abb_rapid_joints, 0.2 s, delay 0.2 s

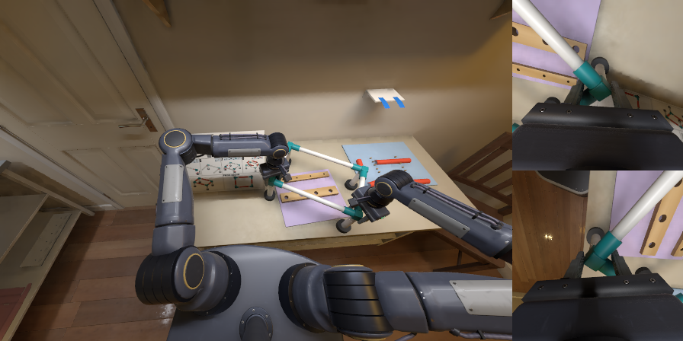R joints 83 45 79 122 -72 71 -82, 340 -352 142, -1 0 -100, 91 42 -1, 50. L joints 9 74 64 92 -78 83 -78, 457 -20 140, 0 -1 -100, -44 90 -1, 50. Torso joints 577. Base. Camera 46 6 781, 58 7 -81, 11 -99 0
T_ROB_R: MoveAbsJ [83.1,45.4,79.2,121.6,-72.3,71.0,-82.4], vmax, fine, tool0;
T_ROB_R: g_MoveTo 49.6;
T_ROB_L: MoveAbsJ [9.5,73.9,63.8,91.8,-78.0,83.3,-77.9], vmax, fine, tool0;
T_ROB_L: g_MoveTo 49.7;
Set_torso [576.6];
Set_base [0.0,0.0,0.0];

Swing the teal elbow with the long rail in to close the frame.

T_ROB_R: MoveAbsJ [82.9,45.4,79.0,121.6,-72.3,70.9,-82.3], vmax, fine, tool0;
T_ROB_R: g_MoveTo 64.6;
T_ROB_L: MoveAbsJ [9.2,73.9,63.6,91.9,-78.3,83.1,-77.5], vmax, fine, tool0;
T_ROB_L: g_MoveTo 65.7;
Set_base [0.0,0.1,0.0];
